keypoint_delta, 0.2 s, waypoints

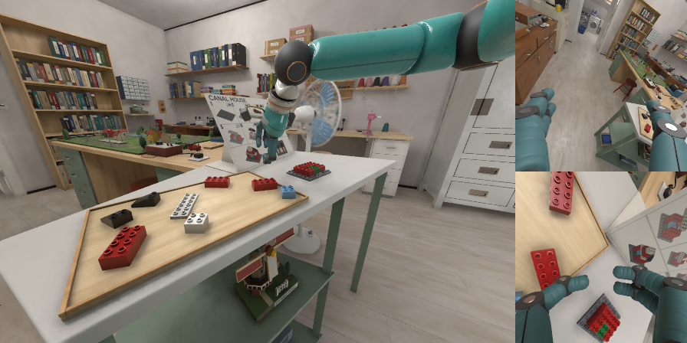R 16 109 487, -22 83 52, -14 -55 82, 30, tips 0 -24 130, 12 23 130, -12 23 130. L -332 -177 -351, -66 37 65, 54 -37 76, 126, tips 0 75 145, 12 -74 147, -12 -74 147. Base. Head -45 19. Camera 203, 0 32 95, 100 0 0

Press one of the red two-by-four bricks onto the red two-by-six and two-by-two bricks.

R455495501500509466507523474t500500500i500500500m500500501 L500500500 B500500500
